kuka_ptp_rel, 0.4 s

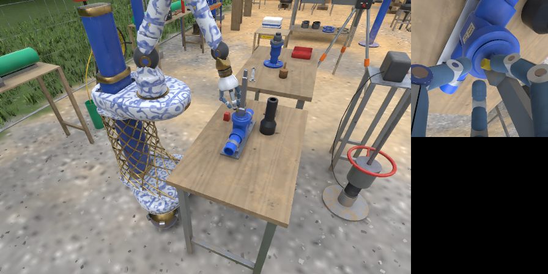R joints -31 19 -19 133 12 12 0, 452 76 879, 29 0 -96, 96 3 29, 25, tips 0 -18 146, 19 11 147, -18 10 146. Torso joints 517. Base. Camera 712 -793 1433, -33 70 -64, 91 41 -2

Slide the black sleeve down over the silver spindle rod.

PTP_REL {A1 -3.68, A2 -2.33, A3 -5.27, A4 -5.01, A5 -0.06, A6 15.29, A7 -0.78}
GRIP(23.0)
SET_index({index_x -1.0, index_y -0.4, index_z 0.0})
